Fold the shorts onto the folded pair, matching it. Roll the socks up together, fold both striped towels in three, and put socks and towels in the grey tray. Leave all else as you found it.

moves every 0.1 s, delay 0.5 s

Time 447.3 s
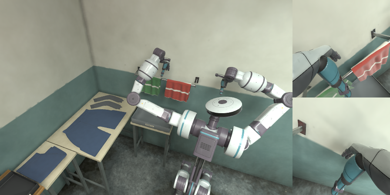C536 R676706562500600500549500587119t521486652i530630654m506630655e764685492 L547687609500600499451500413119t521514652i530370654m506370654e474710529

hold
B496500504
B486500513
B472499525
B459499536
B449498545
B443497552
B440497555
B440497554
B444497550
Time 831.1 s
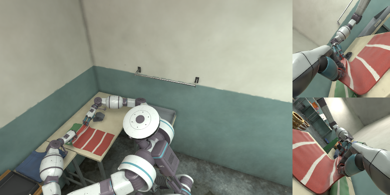C536 R354797539458582461484451414000t520550654i531563654m503562655e487770586 L338797497494582557457549425000t519452653i531437655m503437655e370768344

R515510496499499494500 L516511495497500495500e502500494
R514511496499499494500 L515511495498500495500e502500494
R514511496499499495500 L516510495498499495500e502500495
R514511495499499495500 L515511494497499496500e503500493
R515511495499499495500 L516511494497499496500e503501493
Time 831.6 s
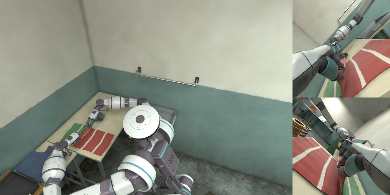C536 R363803536468585459479451415000t520550654i531563654m503562655e492771588 L348803494502585552463549421000t518452653i531437655m503437655e371767341

R515512495500499496500 L515511494498499496500e503501493
R514512495500499497500 L515512495e503501493
R512510496500499497500 L513511495498500498500
R510509497 L512509495498500498500
R508506498500500498500 L508506496
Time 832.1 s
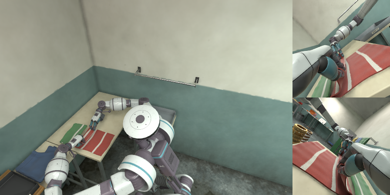C536 R370808534476587457476452416000t520550654i531563654m503562655e495771589 L355808491508587548467548419000t518452653i531437655m503437655e372767338

R506504498 L506505497499499499500
hold
hold
R500500501
hold
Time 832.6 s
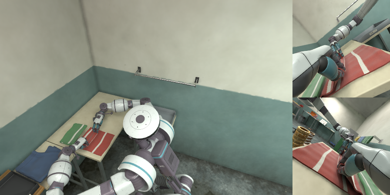C536 R377814531481588457474453416000t520550654i531563654m503562655e499772589 L363814488511588546470547417000t518452653i531437655m503437655e373767335

R500500500t506538482i498479489 L500500500500501500500
R498500499500501500500t505526489i498488494m503494496 L499500500500502500500t506476490i498515493m503505496
R497500498500502500500t503502497i499507500m503510500 L498501501500502500500t504498498i498495499m502492499
R498500498t502484499i500519501m502518499 L498500501t503513500i499482500m502482500
R499499499t502481500i500520501 L499498501500501500500t502517501i499480500m502481500
R500498500t502480501i500518500m501515500 L500497500t502519501i499480499m501485500
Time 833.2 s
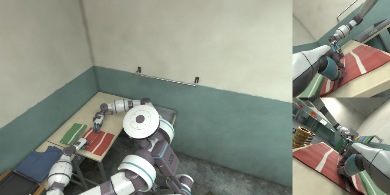C536 R378815531482588456474453416000t520550654i531563654m503562655e500773590 L364815488511588546471547417000t518452653i531437655m503437655e374767334

R501498501t500491501i500506500m501507501 L500498498t500508500i499492499m501495500
R502498503t500499500i500500499m500503500 L498498496t500502500i499499500
R502497505i500497500 L498497495t500498500
R503497507 L497497493
R503498510 L497498491
